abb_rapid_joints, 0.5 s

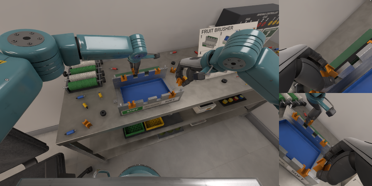R joints 62 48 -44 129 53 -92 43, 465 -180 1033, 1 0 -100, 95 32 1, 16, tips 14 31 124, 20 62 125, 4 62 125. L joints 100 5 -105 70 59 -74 90, 617 23 962, 0 0 -100, -96 -29 0, 16, tips 16 -33 124, 21 -64 125, 4 -64 125. Torso joints 310. Base. Head 0 52. Camera 143 0 1359, 62 0 -78, 0 -100 0
T_ROB_R: MoveAbsJ [61.6,47.6,-43.8,128.6,53.3,-91.9,43.3], vmax, fine, tool0;
T_ROB_R: g_MoveTo 16.1;
T_ROB_R: Set_thumb [14.5,31.4,123.8];
T_ROB_R: Set_index [20.5,62.4,125.0];
T_ROB_R: Set_middle [3.6,62.5,125.3];
T_ROB_L: MoveAbsJ [99.6,5.3,-104.5,70.2,59.4,-74.2,90.2], vmax, fine, tool0;
T_ROB_L: g_MoveTo 16.1;
T_ROB_L: Set_thumb [15.7,-32.7,124.0];
T_ROB_L: Set_index [20.7,-63.9,125.2];
T_ROB_L: Set_middle [4.1,-63.7,125.2];
Set_torso [309.8];
Set_base [0.0,0.0,0.0];
Set_head [-0.1,51.6];

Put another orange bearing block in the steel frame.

T_ROB_R: g_MoveTo 1.4;
T_ROB_R: Set_thumb [15.3,48.5,118.0];
T_ROB_R: Set_index [20.2,51.3,121.7];
T_ROB_R: Set_middle [4.0,56.4,123.1];
T_ROB_L: MoveAbsJ [99.6,6.1,-105.3,72.4,57.5,-73.4,90.7], vmax, fine, tool0;
T_ROB_L: g_MoveTo 1.6;
T_ROB_L: Set_thumb [15.8,-48.7,118.1];
T_ROB_L: Set_index [20.8,-52.4,121.1];
T_ROB_L: Set_middle [4.5,-57.5,122.1];
